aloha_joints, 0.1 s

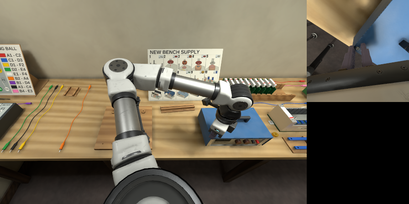R joints -22 99 91 127 83 84 -156, 525 -254 108, 0 0 -100, 78 -63 0, 16. Torso joints 680. Base. Head 0 48. Camera 249 0 620, 67 0 -74, 0 -100 0
[-0.387, 1.723, 1.585, 2.220, 1.454, 1.467, -2.715, 0.14, 0.680, 0.000, 0.000, 0.000, -0.001, 0.839]

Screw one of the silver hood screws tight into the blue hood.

[-0.385, 1.715, 1.583, 2.225, 1.467, 1.475, -2.853, 0.14, 0.681, 0.000, 0.000, 0.000, -0.001, 0.839]
